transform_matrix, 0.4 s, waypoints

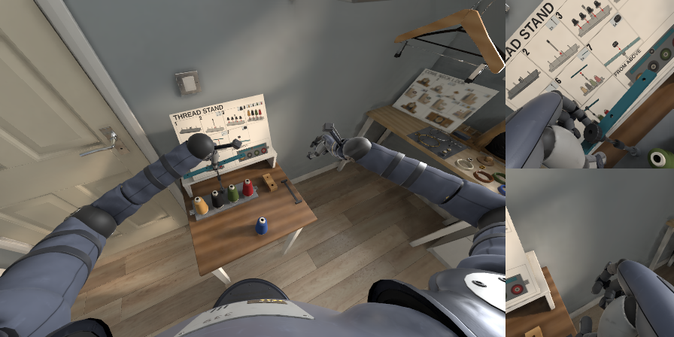R 600 -291 271, 29 50 -82, 87 -50 0, 19, tips 17 23 106, 17 71 107, 7 43 74, -10 40 65, -21 40 59. L 587 96 251, 0 0 -100, -99 -10 0, 24, tips 15 -21 125, 13 -78 126, 7 -44 74, -10 -40 66, -22 -39 60. Base. Camera 127 -7 766, 63 -7 -77, -10 -99 0
right matrix: 0.411 0.865 0.288 0.600 0.709 -0.502 0.495 -0.291 0.573 0.001 -0.819 0.271; gripper: 0.019; thumb: 0.017 0.023 0.106; index: 0.017 0.071 0.107; middle: 0.007 0.043 0.074; ring: -0.010 0.040 0.065; little: -0.021 0.040 0.059
left matrix: 0.101 -0.995 0.004 0.587 -0.995 -0.101 0.004 0.096 -0.003 -0.005 -1.000 0.251; gripper: 0.024; thumb: 0.015 -0.021 0.125; index: 0.013 -0.078 0.126; middle: 0.007 -0.044 0.074; ring: -0.010 -0.040 0.066; little: -0.022 -0.039 0.060
base: 0.000 0.000 0.000

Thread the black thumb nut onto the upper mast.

right matrix: 0.410 0.865 0.289 0.599 0.708 -0.502 0.496 -0.291 0.574 0.001 -0.819 0.271; gripper: 0.020; thumb: 0.017 0.023 0.107; index: 0.017 0.071 0.108; ring: -0.010 0.040 0.066
left matrix: 0.097 -0.995 0.006 0.559 -0.995 -0.097 0.003 0.091 -0.002 -0.006 -1.000 0.252; gripper: 0.022; index: 0.015 -0.072 0.125; middle: 0.006 -0.044 0.074; little: -0.021 -0.039 0.060
base: 0.000 0.000 -0.002
